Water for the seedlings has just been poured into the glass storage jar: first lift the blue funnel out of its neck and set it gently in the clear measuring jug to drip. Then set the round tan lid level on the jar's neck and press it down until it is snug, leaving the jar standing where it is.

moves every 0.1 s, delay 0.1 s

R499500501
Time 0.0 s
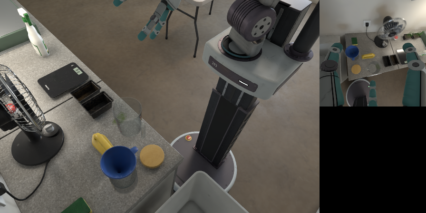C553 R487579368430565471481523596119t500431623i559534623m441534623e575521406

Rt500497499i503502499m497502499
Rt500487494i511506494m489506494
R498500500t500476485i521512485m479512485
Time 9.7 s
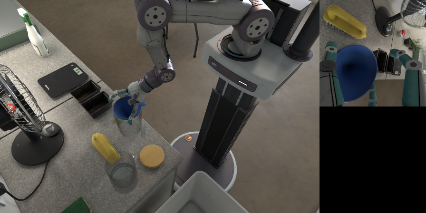C553 R462674382427566486451463579119t500421619i544525624m432539618e495580389

Rt500507504m503498501
Rm507496505
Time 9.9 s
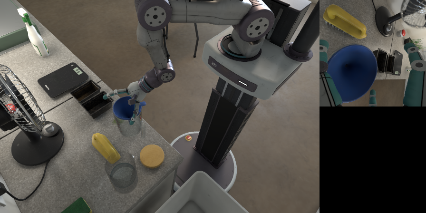C553 R462674382427566486451463579119t500414613i563536620m424544611e495580389

R501491500m507496506
R501477499500499500500
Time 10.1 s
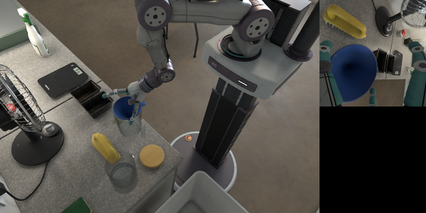C553 R462674382427566486451463579119t500419616i566538619m427542613e495580389

R506471491500497500500
R514474478500493501500t500501500
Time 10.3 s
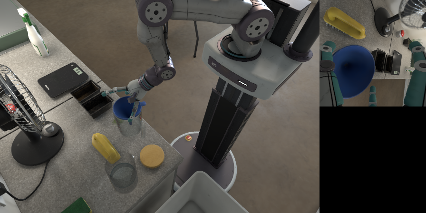C553 R462670382427566486451463579119t500422618i567538618m431540617e496576389

R522483467500489501500
R526492462500487501500m502499501
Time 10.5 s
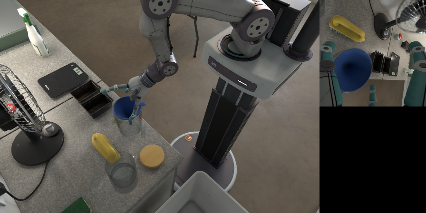C553 R465664377427566482448463576119t500423618i567539618m433539618e498570386

R530498461500486501500t500502501i497498502m504498502
R533500462499486501500t500506502i492495504m509495504
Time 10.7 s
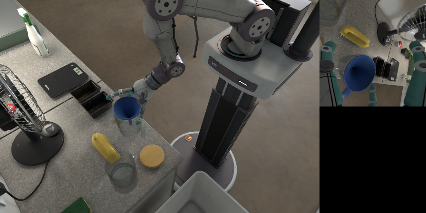C553 R471662369429566476441462571119t500423618i567539618m433539618e500569380

R535501464499486502500t500502501i497498502m503498502
R537503466499485502500t500505503i493496504m508496504
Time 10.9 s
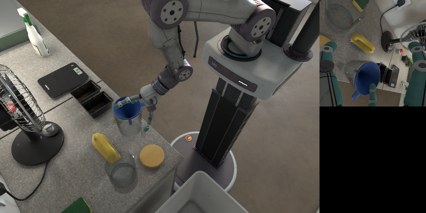C553 R478662361431565469434462565119t500425619i564537620m436537620e503570373

R535513471499486501500t500499500i502501499m497502499
R531526477498489501500t500499500
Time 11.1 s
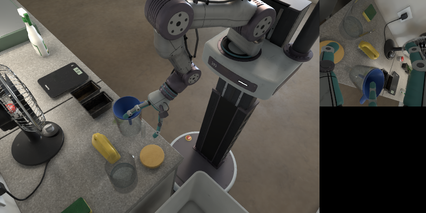C553 R486663354434564461428461557119t500427620i562536621m439535621e505573366

R522538485498492501500i504502498
R512546493498496501500
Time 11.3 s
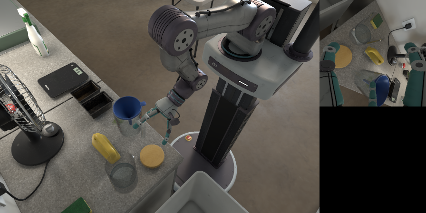C553 R492668349437563455424461552119t500427620i562536621m438536621e507582360

R505548499498498501500
R502546501499499501500
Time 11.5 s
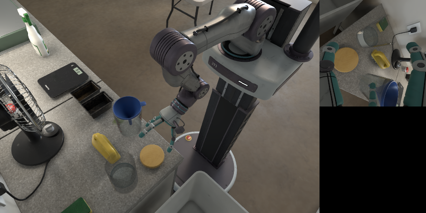C553 R495678347438562452423460550119t500426620i564537620m436537620e508594357

R501538502
R501528502499500500500
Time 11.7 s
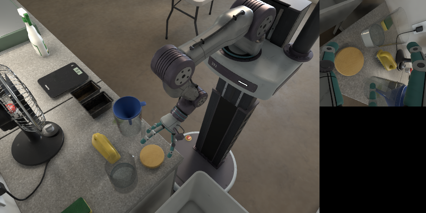C553 R495686346437561451423460550119t500426620i564537620m436537620e508604357

R501516501
R501506501500500500500
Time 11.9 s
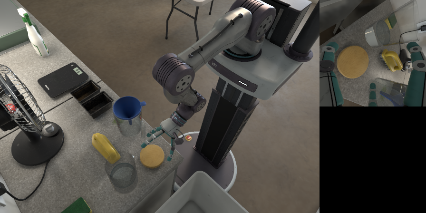C553 R495694347437561451423460550119t500426620i564537620m436537620e509611358

hold
hold
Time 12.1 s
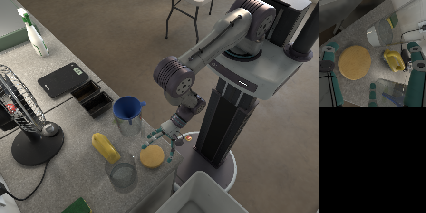C553 R496696346437560451423460550119t500426620i564537620m436537620e510612358

hold
hold
R494507499t500503502i499500501m501499501
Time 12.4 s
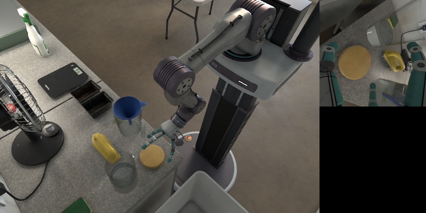C553 R496696347437560451423460550119t500426620i564537620m436537620e510612358

R488515497500501500500t500501501
R487520497
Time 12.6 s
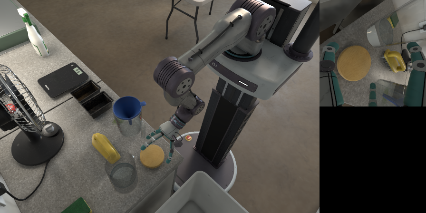C553 R495697346437560451423460550119t500426620i564537620m436537620e510613358

R489520497500501500500t500505502i495497503m505497503
R493518498t500512502i489493502m511494502
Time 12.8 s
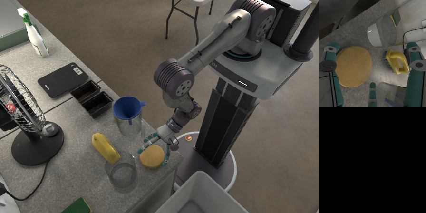C553 R492702345436560452424460550119t500427621i564537621m437536621e510615359

R496515499i489493502m511494502
R498508500t500508501i490494501m510494501
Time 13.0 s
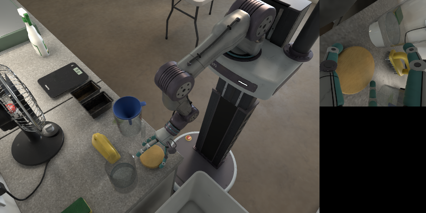C553 R490707344436560452424460551117t500435623i557533623m444533623e510618360

Rt500498500i490494500m499500500
Rt500491499i490494500
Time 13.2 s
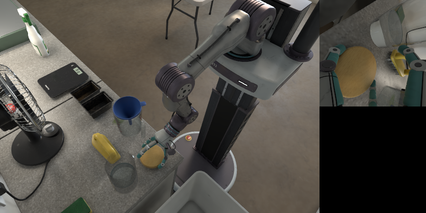C553 R490708344436560452424460551110t500437623i551530623m446531623e511620361

Ri490494500
R500500501i490494500
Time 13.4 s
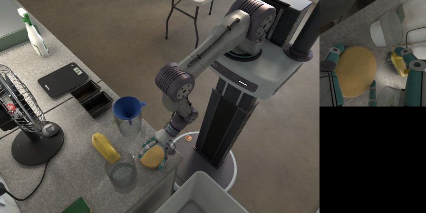C553 R490708344436560452424460551109t500434623i546527623m445532623e511620361

Ri490494500
Ri490494500
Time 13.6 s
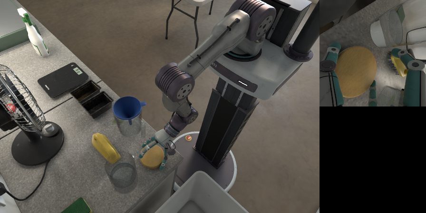C553 R490708344436560452424460551107t500428622i539523623m444532623e511620361

Rt500516504i489494499m515492503
Rt500509501i497498500m504498500
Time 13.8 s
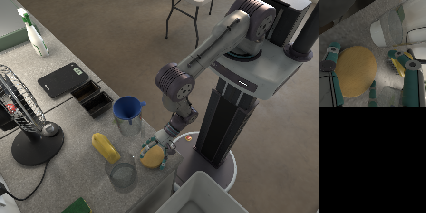C553 R490708344436560452424460551103t500428622i533519623m445532623e511620361

Rt500514501i499499500m509495500
Rt500510502i489494497m513493502
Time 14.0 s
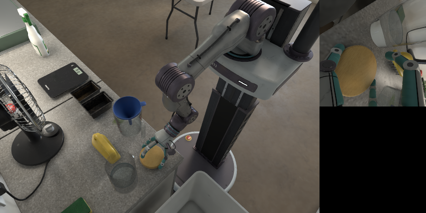C553 R490708344436560452424460551094t500435623i530517623m447531623e511620361

Rt500520504i476486491m530483502
R500498501t500529503i469482484m542476497
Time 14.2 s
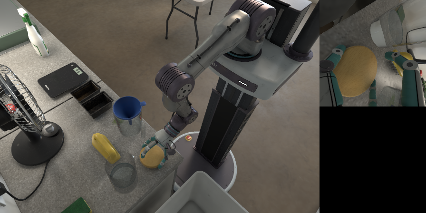C553 R490708344436560452424460551089t500437623i526515622m447530623e511620361

R499490501i477487487
R499480502t500535498i485491491m545475491
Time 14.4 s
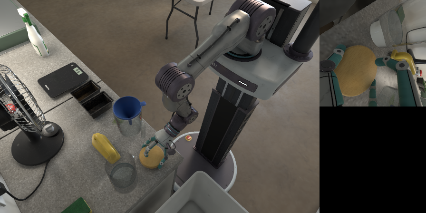C553 R490707344436560452424460551073t500437624i506504613m448530624e511620360

R500467502i495497500m544476492
R500456501499500500500i500500503m545476492
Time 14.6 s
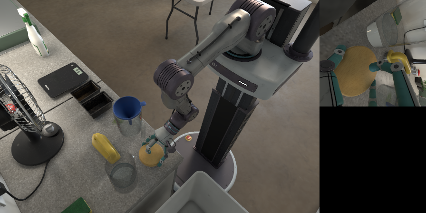C553 R490702344436560452424460551069t500439623i499499608m447531623e510616360

R499449501t500532500m546475493
R498446500t500530500i501500501m547475493
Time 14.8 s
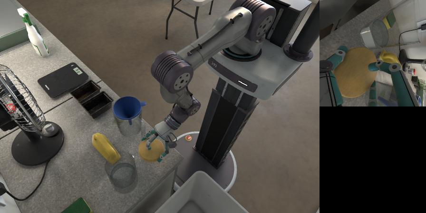C553 R490692344436560452424460551068t500442622i499499611m446531623e508608359

R496445498m547476493
R492447495i499499499m547477493
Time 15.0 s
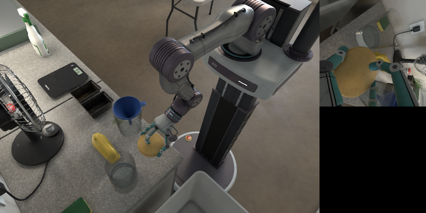C553 R489680344436560452424460551067t500442622i499500611m446531623e507597358

R485452488m547477493
R477459480m547478493
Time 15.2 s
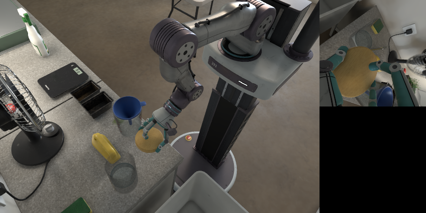C553 R487669342436560452424460551067t500442622i499499611m446531623e508585358

R469473472500499500500t499529500m548478493
R464486467500498501500t499529500i500500501m548479493
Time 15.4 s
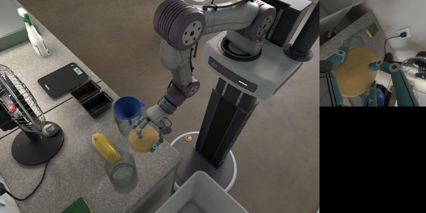C553 R482662337436560452424460551068t500442622i498499611m446531623e510573359

R464496465t499529500m548479493
R468503468499499500500t499529500m549479493
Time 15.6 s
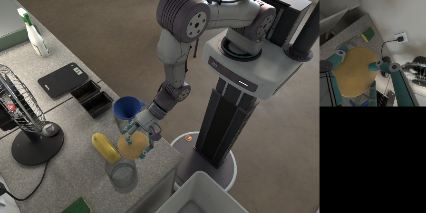C553 R474659329437560451423460550068t500442622i498499611m446531623e511569360

R477510477t499528500m549480493
R488513488500499500500t499528500i500500499m549480493
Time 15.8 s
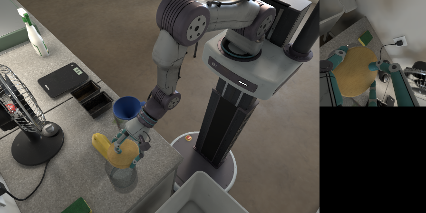C553 R469660324437560450423460549068t500442622i498499612m446531623e512570359

R496509496t499528500m549481493
Rt499529500m550481492
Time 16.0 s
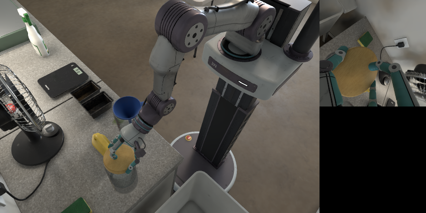C553 R465663320438560450422460549068t500442622i498499611m446531623e511573358

Rt499529500m550482492
Rt499528500m550482492
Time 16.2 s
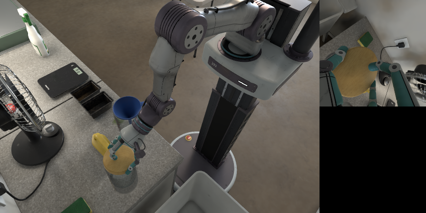C553 R465664320437560450422460549068t500442622i498499611m446531623e511574357

Rt499528500i500500501m550483493
R500500501t499528500m551483493
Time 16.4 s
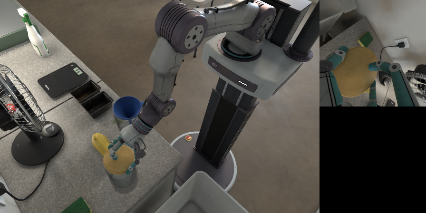C553 R465664320437560450422460549068t500442622i498499611m446531622e511574357

R500501501501499500500t499529500m551483492
R499502500504498499500t498529500i500500499m551484492
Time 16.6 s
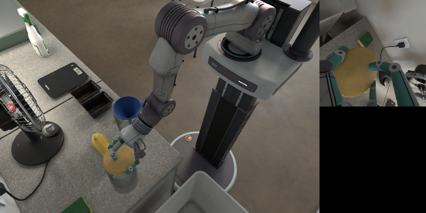C553 R465664320438560450422460549068t500442622i499499612m446531623e511574357

R499503498506497498500t498529500m552484492
R499504498506496498500t498528500m552484492
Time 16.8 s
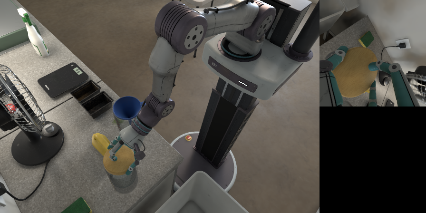C553 R465665320439562451421459546068t500442622i498499611m446531622e511574357

R500504499505497499500t498528500m553485492
R500504500t498528500i500500501m553485492
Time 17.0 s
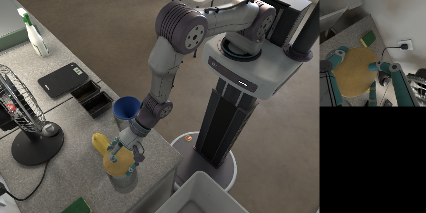C553 R465666319441565452420458542068t500442622i498499610m446531622e511574357

R500504501t498528500m553485492
R500504502t498528501m553486492
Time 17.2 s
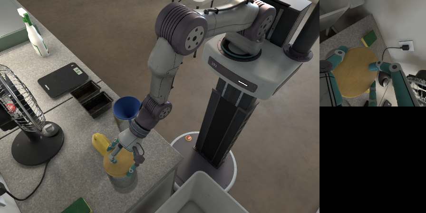C553 R465667319442566452419457540068t500441622i498499611m446531622e511575357

R500504502t498528501m553486492
R501504502t498528501m553486492
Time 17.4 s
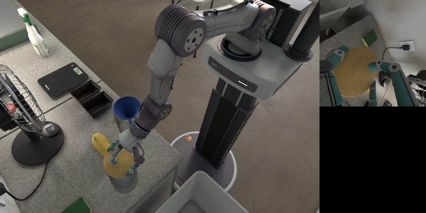C553 R465668319441566452419457540068t500441622i498499611m446531622e511576357

R501505501t498528501m553487492
R500505501t498527501m553487492
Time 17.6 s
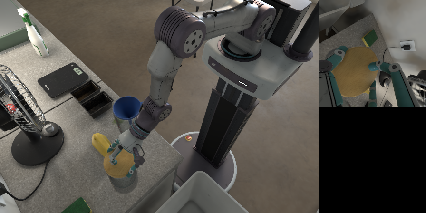C553 R465669319442566452419457540068t500441622i498499611m447531622e511577357

R500504502t498527501m553487492
R501499501t498527501m553488492
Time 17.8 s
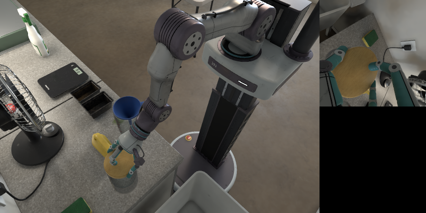C553 R465670319441566452419457540068t500441622i498499611m447531622e510578357

Rt498527501m554488492
R500499501t498526501m554488491
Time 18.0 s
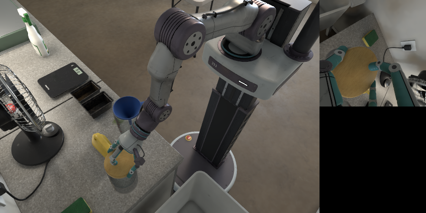C553 R465670319442566452419457540068t500441622i498499611m446531622e510578357

Rt497526501m554488491
Rt497526501m554489491
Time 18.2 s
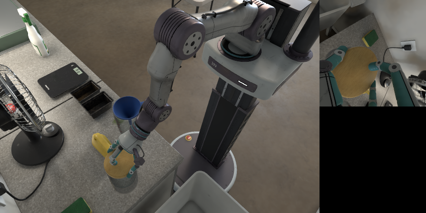C553 R465670319442566452419457540068t500441622i498499611m447531622e510578357

Rt497526501m554489491
Rt497526501m554489491
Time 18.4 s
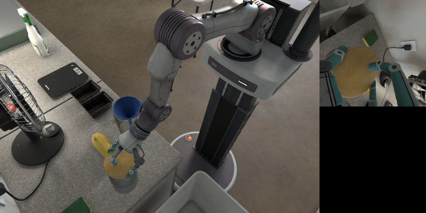C553 R465670319442566452419457540068t500441622i498499611m447531622e510578357

R501501501t497526501m554489491
R501503502t497526501m554489491
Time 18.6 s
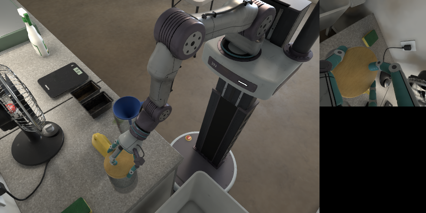C553 R465670319442566452419457540068t500441622i498499611m447531622e510578357

R501505502t497526501m554489491
R500506502t497526501m554489491
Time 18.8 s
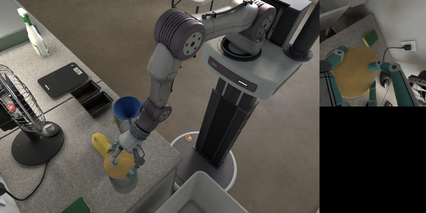C553 R465670319441565452419457540068t500441622i498499611m447531622e510578356

R500507501t497526501m554489491
R501509501t497526502m554489492
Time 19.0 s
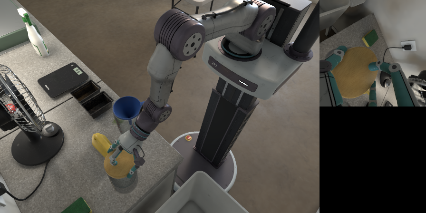C553 R465670319441565452419457541069t500440622i498499611m447531622e510578356

R501510501t497526501m554489492
R499500501t500533500m544474495
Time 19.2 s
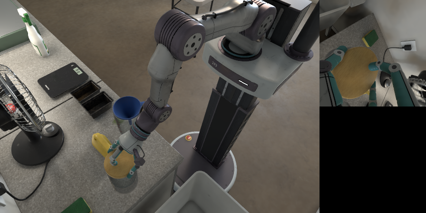C553 R465671319441565452419457541068t500441622i498499611m446531622e510579356

R500500501
R499501500
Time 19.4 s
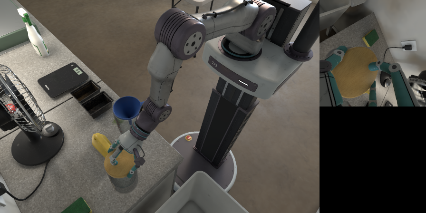C553 R465670319442566453419457540069t500441622i498499611m446531622e510578356

hold
hold
